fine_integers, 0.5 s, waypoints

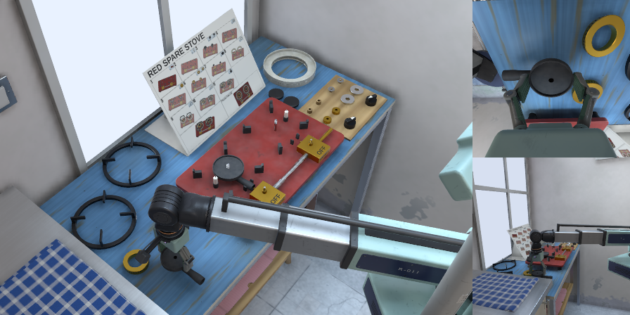R 272 687 65, 0 0 -100, 73 68 1, 76. Base. Camera -433 630 1241, 65 -9 -75, -14 -99 0
27203,68673,6491,12497,28788,70,7562,0,0,0

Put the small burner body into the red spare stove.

34168,63036,14677,12500,28802,34,6577,-18,6,-1
